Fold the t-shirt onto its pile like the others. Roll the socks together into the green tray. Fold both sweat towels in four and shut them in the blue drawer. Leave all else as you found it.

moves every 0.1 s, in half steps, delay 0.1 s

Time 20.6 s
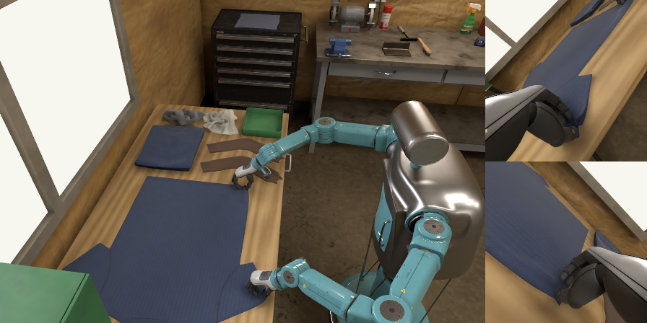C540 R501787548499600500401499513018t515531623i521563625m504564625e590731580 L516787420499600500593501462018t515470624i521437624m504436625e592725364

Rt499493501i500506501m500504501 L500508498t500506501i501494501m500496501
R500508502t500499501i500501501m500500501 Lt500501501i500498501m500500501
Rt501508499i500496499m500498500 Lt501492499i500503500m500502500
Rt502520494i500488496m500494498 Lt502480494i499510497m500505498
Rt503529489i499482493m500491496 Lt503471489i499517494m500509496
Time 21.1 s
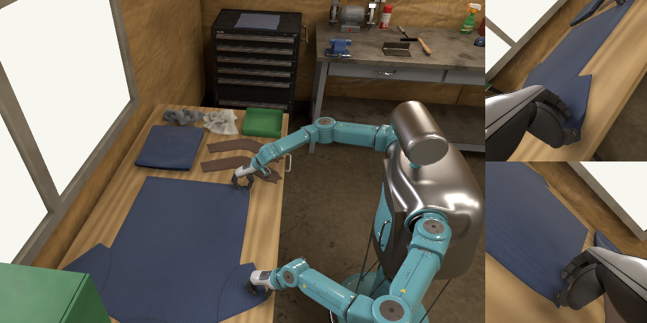C540 R501787548499600500401499513022t515528624i521565625m504566625e590731580 L516787420499600500593501462023t515472624i521434625m504435625e592725364

Rt502524490i499485494m500492497 Lm500508497
Rm500494499 Lt501486494
R500506500t502514494i500489497 L502506500t501487495i500510497m500502500
R500508500t501511496i500490498m500498500 L502508500t501490497i500509498m500501501
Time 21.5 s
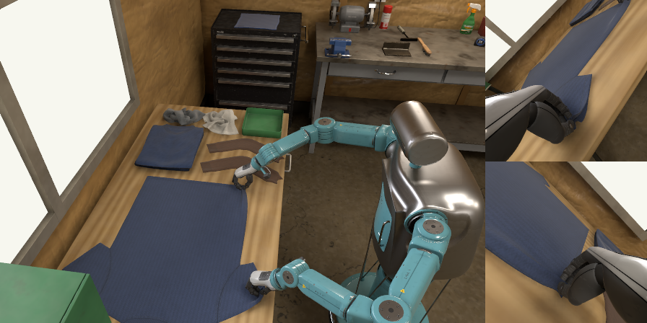C540 R501787548499600500401499513000t516543620i520558623m504557622e590732580 L516787420500600500593500462000t516456620i520441623m504443622e592725364

Rt501507498i501493498m500499500 Lt501494498i500507499
Rt500504500i500495499m500500501 Lt500498500i500505499m500500501
Rt500502500i500496499 Lt500499500i500504499
Rt499500500i500498500m500501501 Lt500501501i500502500m500499501
Rt499493503i501505502m500504502 Lt499508503i501495502m500496502
Rt499492503i501503502m500503502 L502510498t500503501i501498501m500498501
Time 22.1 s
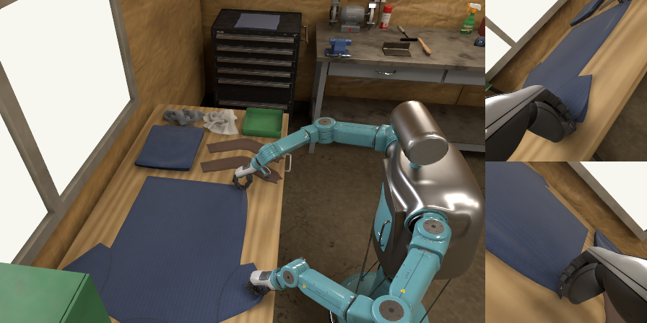C540 R501787548499600500401499513001t516541622i521557624m504557623e590732580 L516787420499600500593501462001t516458622i520443624m504442624e592725364

Rt499497501i500503501m500502501 Lt500496499i500501500m500501500
Rt500504499i500498500m500498500 Lt501492498i500503499
Rt501509497i500496498m500497499 Lt501491497i500505498m500503499
Rt502514495i500492497m500495499 L502510500t502485493i500510496m500505498
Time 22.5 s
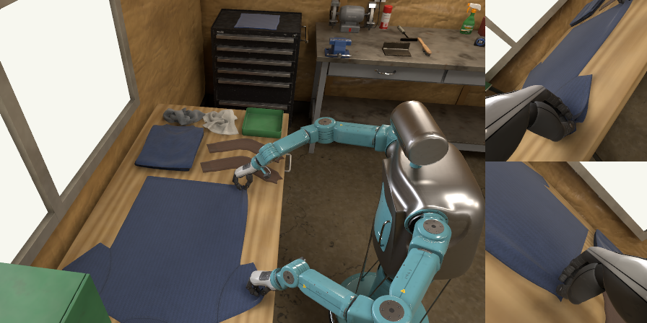C540 R501787548499600500401499513003t515539623i521557624m504558624e590731580 L516787420499600500593501462000t516457622i521442624m504443624e592725364

R502508500t502518493i499489496m500494498 Lt502480491i499513495m500506498
R502508500t503526486i499483492m500491496 Lt503472484i499519491m501509496
Rt504529484i499481491m501491495 Lt504471484i499520491
Rt504530483i499479490m501490495 Lt504471483i497521490m500508496
